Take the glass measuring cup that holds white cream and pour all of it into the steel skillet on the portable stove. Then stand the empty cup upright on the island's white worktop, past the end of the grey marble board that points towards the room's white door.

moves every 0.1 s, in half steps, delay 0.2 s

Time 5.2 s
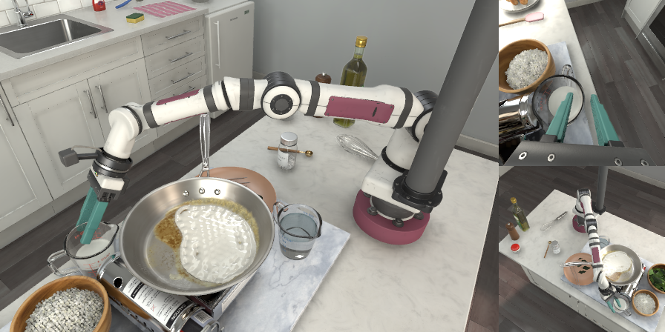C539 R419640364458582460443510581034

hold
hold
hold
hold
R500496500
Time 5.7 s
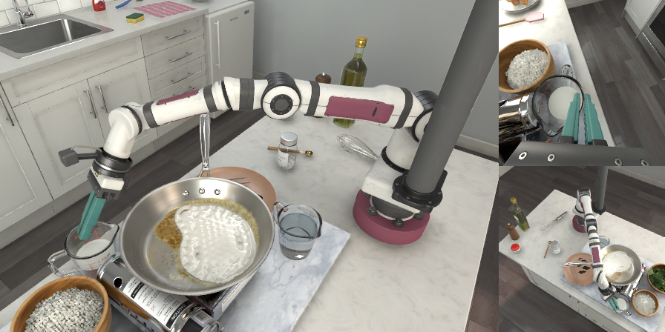C539 R419640364458582460443510581007

R500486500
R502468502
R504450502
R506432502
R508420502
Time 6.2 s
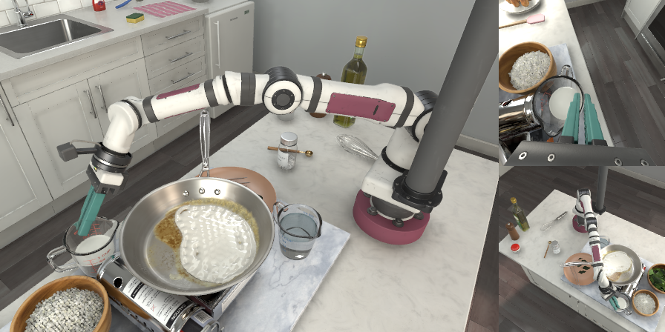C539 R420635364458582461443510581007

R510414501
R512412503498500500500
R516414503498498500500
R524420501498494500500
R534434496498486500500
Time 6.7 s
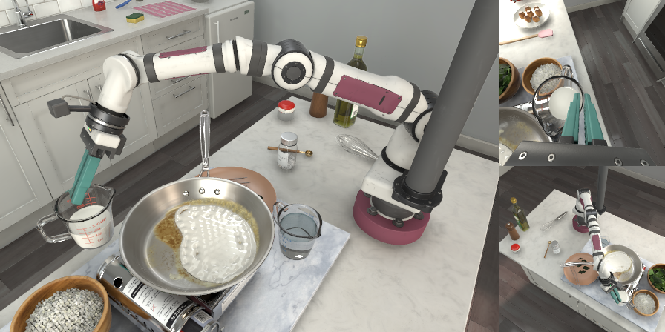C539 R423614365458582460443510581007

R542452492498478500500
R547470487498472500500
R553482485500468500500
R555488483500466500500
R551490481500466502500
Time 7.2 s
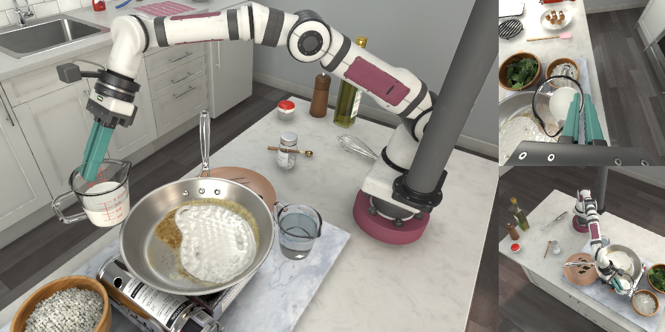C539 R433600363466581453428510569007

R541492484502468508500
R533492486505468514500
R527492487507470518500
R521492487507472520500
R519492489507474520500
